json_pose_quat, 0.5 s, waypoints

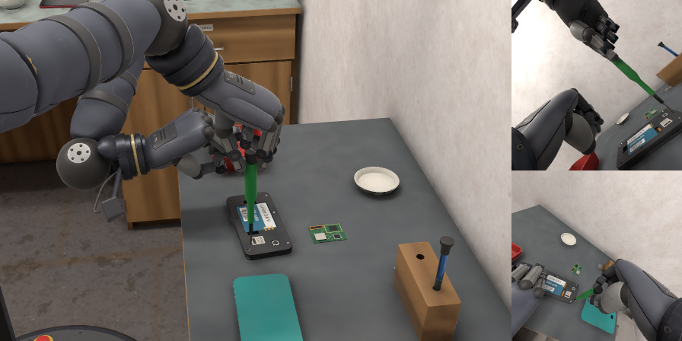R 451 -171 1034, -1 0 -100, 99 17 -1, 2, tips 15 36 124, 16 60 125, 7 45 62, -10 42 56, -22 42 51. L 430 -59 964, 78 31 -54, -55 -5 -83, 0, tips 21 -44 80, 18 -46 124, 6 -43 74, -10 -40 66, -22 -39 59. Base. Camera 509 -868 1489, -6 83 -56, 100 7 -1
{"right": {"position": [0.451, -0.171, 1.034], "rotation": [0.005, -0.644, -0.765, 0.001], "gripper": 0.002, "thumb": [0.015, 0.036, 0.124], "index": [0.016, 0.060, 0.125], "middle": [0.007, 0.045, 0.062], "ring": [-0.010, 0.042, 0.056], "little": [-0.022, 0.042, 0.051]}, "left": {"position": [0.430, -0.059, 0.964], "rotation": [0.418, -0.684, 0.548, -0.239], "gripper": 0.000, "thumb": [0.021, -0.044, 0.080], "index": [0.018, -0.046, 0.124], "middle": [0.006, -0.043, 0.074], "ring": [-0.010, -0.040, 0.066], "little": [-0.022, -0.039, 0.059]}, "base": [0.000, 0.000, 0.000]}

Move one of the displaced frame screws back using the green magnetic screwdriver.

{"right": {"position": [0.451, -0.171, 1.027], "gripper": 0.000, "thumb": [0.017, 0.056, 0.117], "index": [0.019, 0.041, 0.117], "ring": [-0.011, 0.043, 0.056], "little": [-0.021, 0.041, 0.052]}, "left": {"position": [0.430, -0.060, 0.964], "index": [0.017, -0.048, 0.125]}}
